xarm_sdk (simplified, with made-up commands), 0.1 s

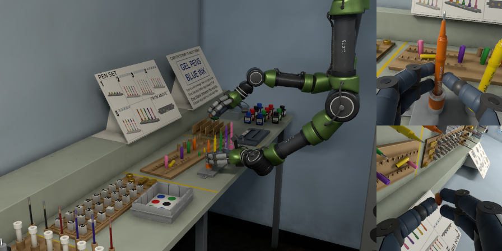R 549 59 1064, 46 82 -35, -36 53 77, 2, tips 0 -11 146, 12 9 147, -12 7 146. L 508 167 925, 99 0 -17, 0 -100 0, 7, tips 0 12 146, 12 -13 147, -12 -12 147. Base. Camera -114 1621 1545, 42 -86 -30, -90 -44 0
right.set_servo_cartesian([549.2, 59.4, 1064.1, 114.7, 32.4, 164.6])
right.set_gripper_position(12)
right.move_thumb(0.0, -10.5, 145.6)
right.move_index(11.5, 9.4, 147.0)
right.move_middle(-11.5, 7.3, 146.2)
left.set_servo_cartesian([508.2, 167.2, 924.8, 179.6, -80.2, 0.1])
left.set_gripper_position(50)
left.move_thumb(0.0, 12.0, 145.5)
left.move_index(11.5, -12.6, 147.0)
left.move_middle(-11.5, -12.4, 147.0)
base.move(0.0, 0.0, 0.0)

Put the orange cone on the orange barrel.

right.set_servo_cartesian([538.1, 90.7, 1065.0, 143.6, 43.0, 209.5])
right.set_gripper_position(0)
right.move_thumb(0.0, -8.9, 145.0)
right.move_index(11.5, 6.5, 146.5)
right.move_middle(-11.5, 7.4, 146.2)
left.set_servo_cartesian([508.0, 167.4, 924.9, 179.5, -80.2, 0.2])
left.set_gripper_position(0)
left.move_thumb(0.0, 9.3, 144.2)
left.move_index(11.5, -11.1, 146.4)
left.move_middle(-11.5, -11.1, 146.5)
